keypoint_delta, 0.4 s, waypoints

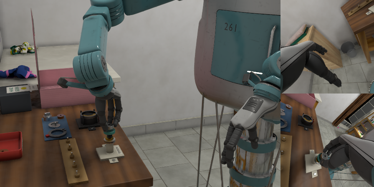R -88 410 913, 0 100 0, 41 0 91, 24, tips 15 27 124, 24 67 125, 6 66 126. L 241 406 742, 0 100 0, 75 0 66, 96, tips 15 12 123, 21 -106 124, 4 -106 125. Camera 1306, 0 33 94, 100 0 0

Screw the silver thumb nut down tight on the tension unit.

R500500500509501516489501485t500502500i500495500m500496499 L500500500
